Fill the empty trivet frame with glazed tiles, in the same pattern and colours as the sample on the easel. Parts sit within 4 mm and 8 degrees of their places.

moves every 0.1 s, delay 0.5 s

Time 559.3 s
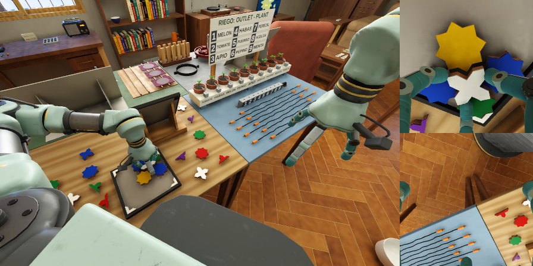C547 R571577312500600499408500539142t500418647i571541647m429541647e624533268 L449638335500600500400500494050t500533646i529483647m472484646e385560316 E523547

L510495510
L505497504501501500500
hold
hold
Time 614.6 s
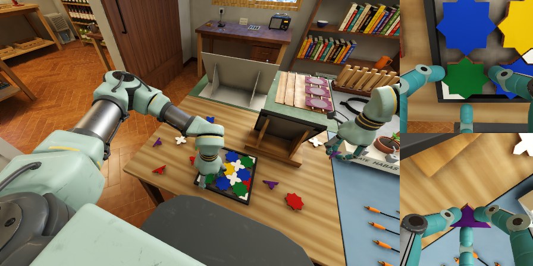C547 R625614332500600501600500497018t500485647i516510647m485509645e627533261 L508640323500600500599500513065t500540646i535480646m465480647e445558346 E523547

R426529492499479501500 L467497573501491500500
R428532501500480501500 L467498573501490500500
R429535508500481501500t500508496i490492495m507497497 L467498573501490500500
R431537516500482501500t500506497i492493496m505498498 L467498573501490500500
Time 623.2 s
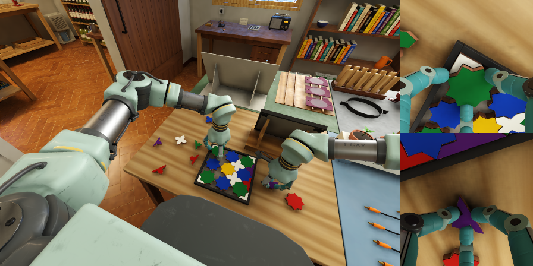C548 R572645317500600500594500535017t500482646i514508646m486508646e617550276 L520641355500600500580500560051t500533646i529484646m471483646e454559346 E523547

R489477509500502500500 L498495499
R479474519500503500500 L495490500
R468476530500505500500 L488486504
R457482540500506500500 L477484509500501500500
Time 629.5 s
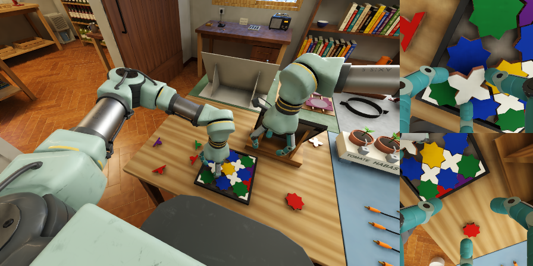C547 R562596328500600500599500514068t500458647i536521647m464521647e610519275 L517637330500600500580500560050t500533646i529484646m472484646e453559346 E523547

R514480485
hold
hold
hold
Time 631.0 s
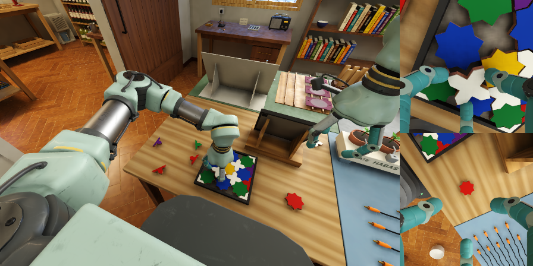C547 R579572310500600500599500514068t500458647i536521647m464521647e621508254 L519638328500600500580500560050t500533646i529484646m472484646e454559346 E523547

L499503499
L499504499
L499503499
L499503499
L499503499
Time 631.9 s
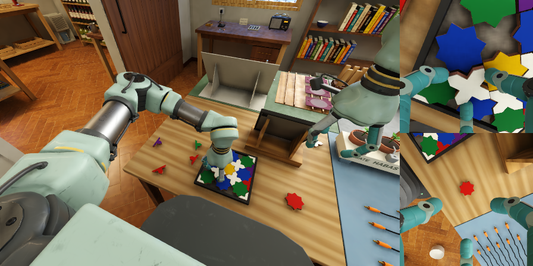C547 R579572311500600500599500514068t500458647i536521647m464521647e621508254 L519640328500600500579500561050t500533646i529484646m472484646e454560346 E523547

hold
Lt500496499i494502499m505503499
Lt500501500i499500500m500501500
Lt500502500i501499500m499499500
Lt500503500i502499500m497499500
Li502499500m497498500
L499498499
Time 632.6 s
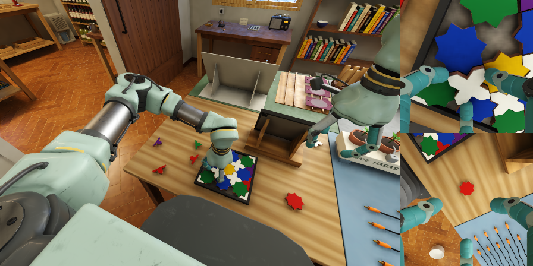C547 R579572311500600500599500514068t500458647i536521647m464521647e621508254 L519640328500600500579500561050t500533646i529484646m473484646e454561346 E523547

L495493499500501500500
L490489500500503500500
L476485501500507500500m498499500
L461485502500512500500t500501500m498499500
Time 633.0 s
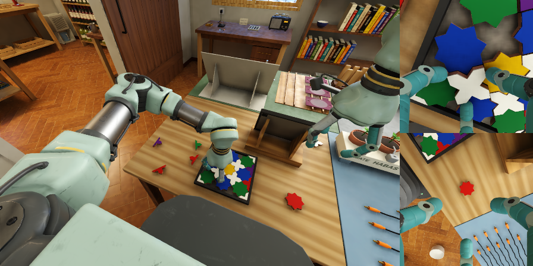C547 R579572311500600500599500514068t500458647i536521647m464521647e621508254 L519640328500600500579500561054t500536646i531482646m471484646e454561346 E523547

L444487503500517500500i501499500
L433491504500521500500
L426495504500523500500e430481486
L423497504500524501500e426484480
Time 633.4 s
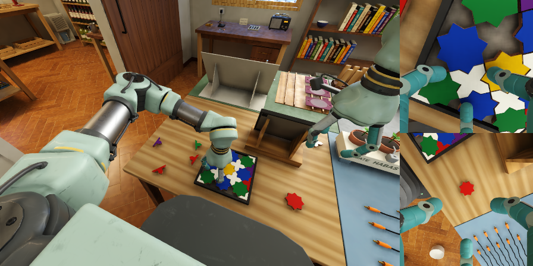C547 R579572311500600500599500514068t500458647i536521647m464521647e621508254 L517639328500600500580500560057t500537646i532482646m469482646e451559346 E523547

R499499499 L423499504500525501500e427485474
L425502504500524501500
L430507503500523500500
L438511502500520500500
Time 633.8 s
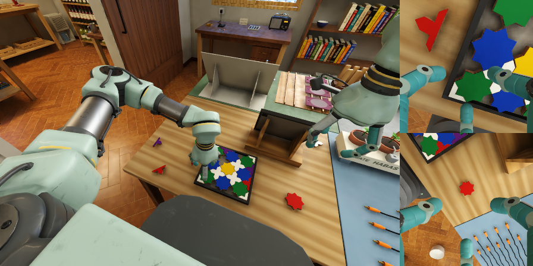C547 R579572311500600500599500514068t500458647i536521647m464521647e621508254 L500635330500600501590499544059t500538646i533481646m467481646e432553344 E523547

L452515502500516500500
L467515501500511501500
L482511500
L492506500
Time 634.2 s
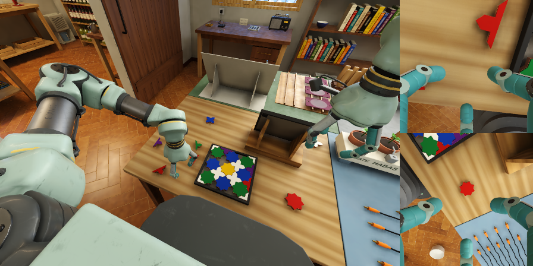C547 R579573311500600500599500514068t500458647i536521647m464521647e622509254 L476636332500600501598500518060t500538646i533481646m467481646e408551335 E523547

hold
hold
hold
hold
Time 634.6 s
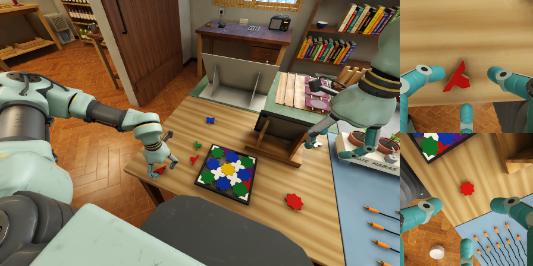C547 R579574311500600500599500514068t500458647i536521647m464521647e622509255 L461641333500600500600500501060t500538646i533481646m467481646e397552328 E523547

hold
L501498498
hold
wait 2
L501499499t500496500i496502500m503502500
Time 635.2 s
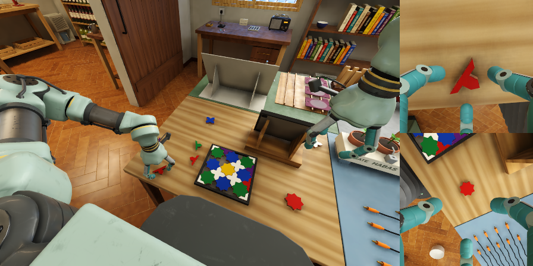C547 R579574311500600500599500514068t500458647i536521647m464521647e622509254 L459643333500600500600500500060t500538646i533481646m467481646e397552327 E523547

Lm504502500
Lt500496500i496502500m504502500
Lt500496500i496502500m504502500
L500500499t500496500i496502500m504502500
L500501499t500496500i496502500m504502500
L500505499t500496500i496502500m504502500
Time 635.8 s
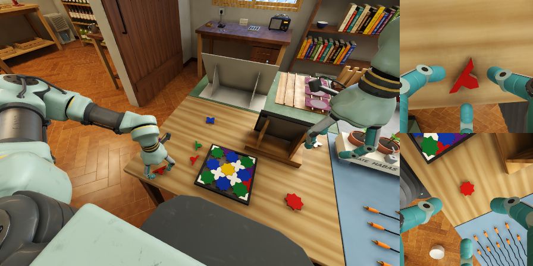C547 R579574311500600500599500514068t500458647i536521647m464521647e622509254 L460642333500600500600500500055t500535646i531482646m469483646e397552328 E523547

L500509498t500496500i496502500m504502500
L500509498t500496500i496502500m504502500
Lt500496500i496502500m504502500
Lt500496500i496502500m504502500
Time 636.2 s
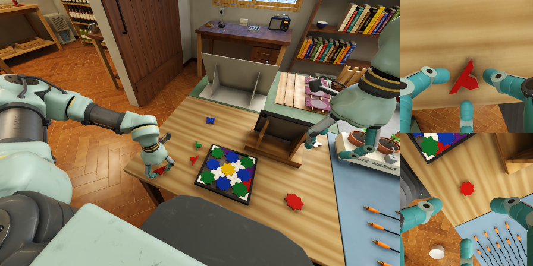C547 R579574311500600500599500514068t500458647i536521647m464521647e622509254 L460643333500600500600500500045t500531646i527485646m473485646e397552328 E523547

Lt500496500i496503500m504502500
Lt500496500i496503500m504502500
Lt500496500i496503500m504502500
Lt500496500i496502500m504502500
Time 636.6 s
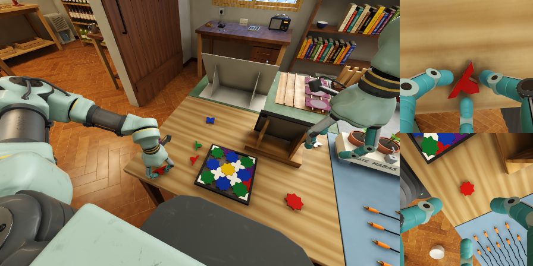C547 R579574311500600500599500514068t500458647i536521647m464521647e622509254 L459646333500600500600500500036t500526646i522487646m478487646e397554328 E523547

Lt500496500i496502500m504503500
Lt500496500i496502500m504503500
Lt500499500i499501500m501501500
Lt500497498i495503497m505503497
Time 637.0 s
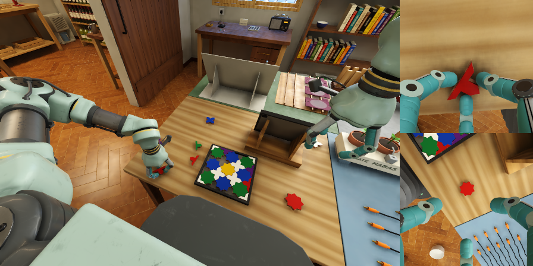C547 R579574311500600500599500514068t500458647i536521647m464521647e622509254 L459646333500600500600500500026t500521646i518490647m482489646e397554328 E523547

Lt500494497i491505495m509505495
Lt500491496i489506494m511506494
hold
L502494500i491505495m509506495
L505485500500498500500
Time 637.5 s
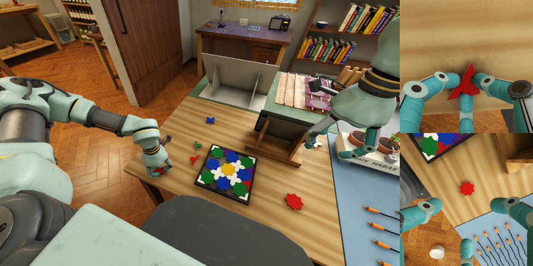C547 R579574311500600500599500514068t500458647i536521647m464521647e622509254 L459646333500600500600500500021t500519647i516491647m484491647e397554328 E523547

L515477503500495500500
L528474506500490500500
Re498501502 L544476512500485500500e539490526
L556482515500481500500e554492532
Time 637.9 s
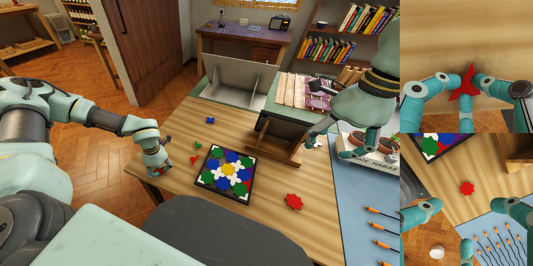C547 R579574311500600500599500514068t500458647i536521647m464521647e622509254 L459646333500600500600500500018t500517646i514492646m486491646e397554328 E523547

L565488518500478500500e561499533
L569493519500476500500e566504531
L570497519500475500500
L570499519500475500500
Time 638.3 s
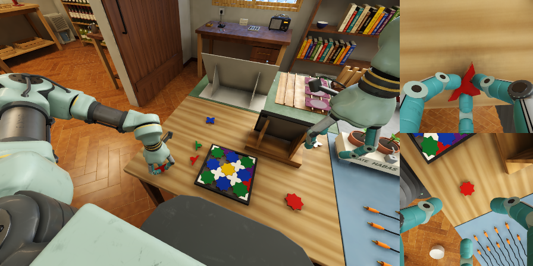C547 R579574311500600500599500514068t500458647i536521647m464521647e622509255 L465640334500600500600500506017t500517646i514492646m486491646e403551332 E523547

L566501518500477499500
L561503517501479499500
L550504514501482499500
L537506510501487500500
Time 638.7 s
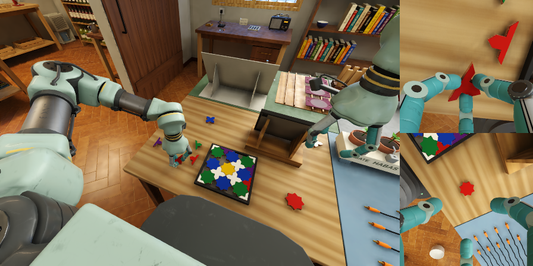C547 R579573311500600500599500514068t500458647i536521647m464521647e621508254 L485635340499600500595501530017t500517646i514492646m486491646e422550341 E523547

L523506506500492500500
Li492505496m508507495
hold
L500499499501499499500
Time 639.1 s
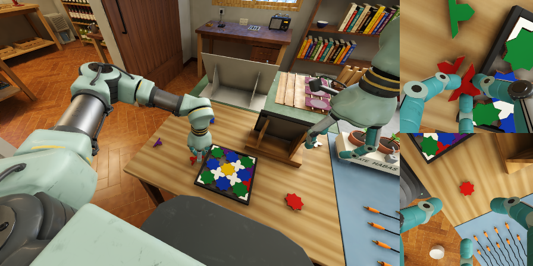C547 R579573311500600500599500514068t500458647i536521647m464521647e621508254 L506637346500600500585500553017t500517646i514492646m486491646e441554346 E523547

hold
hold
hold
L499501500500501499500
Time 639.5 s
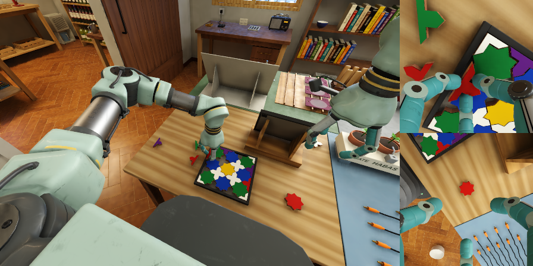C547 R579573311500600500599500514068t500458647i536521647m464521647e621508254 L513639349499600499579501561017t500517646i514492646m486491646e447556346 E523547

L499504500500502499500
L499505500500502498500
L499505499
L499504499
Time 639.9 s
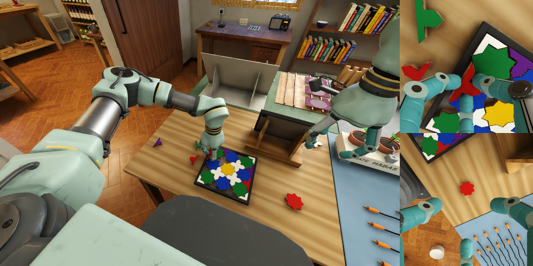C547 R579573311500600500599500514068t500458647i536521647m464521647e621508254 L514639348500600500579500562017t500518646i514492646m486492646e447557346 E523547

L499503499
hold
hold
Lt500492496i493506496
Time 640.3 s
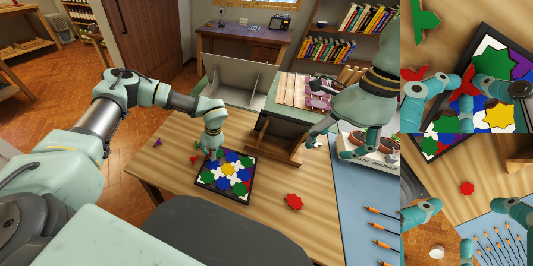C547 R579573311500600500599500514068t500458647i536521647m464521647e621508254 L513640349502600500580499560017t500518646i514492646m486492646e446558346 E523547

hold
hold
hold
hold
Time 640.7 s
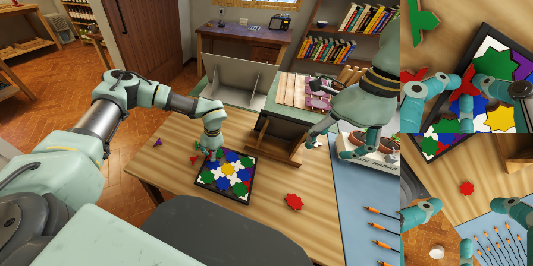C547 R579573311500600500599500514068t500458647i536521647m464521647e621508254 L513641349502600500580498560017t500517646i514492646m486492646e446559346 E523547

L499499499
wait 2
Lt500496498i496503498m504504498
Lt500499500i499500500m500500501
Lt500501500i501499500m499499500
Lt500503500i502499500m497498500
L499499499t500504500i503498500m496498500
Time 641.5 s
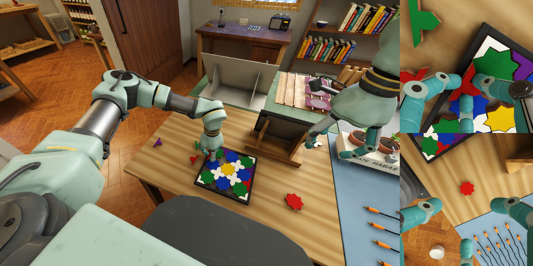C547 R579573311500600500599500514068t500458647i536521647m464521647e621508254 L513642349502600500580498560018t500518646i514492646m486492646e446559346 E523547

L499498499t500507500i507496500m493497500
L496493500t500507500m492496500
L490489503m494497500
L476485508t500501500
L460485513500499501500i501499501m500500501
L442487519
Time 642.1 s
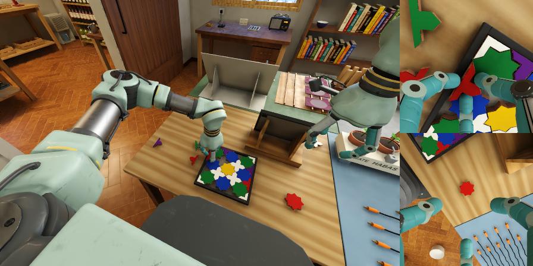C547 R579573311500600500599500514068t500458647i536521647m464521647e621508254 L513642349502600500580498560024t500521646i517491646m483490646e446559346 E523547

L429491523
L421495526500499501500
L419497527
L419499527500499501500
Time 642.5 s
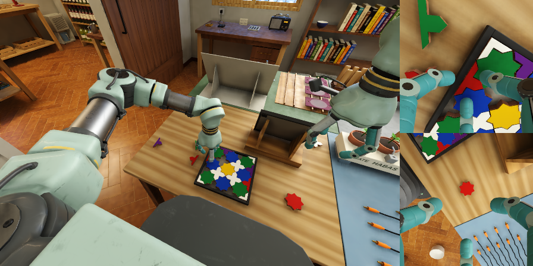C547 R579573311500600500599500514068t500458647i536521647m464521647e621508254 L509639350502600500580498560037t500527646i522488646m477487646e439556346 E523547

L420502526
L426506524500499501500
L434510521
L449514516
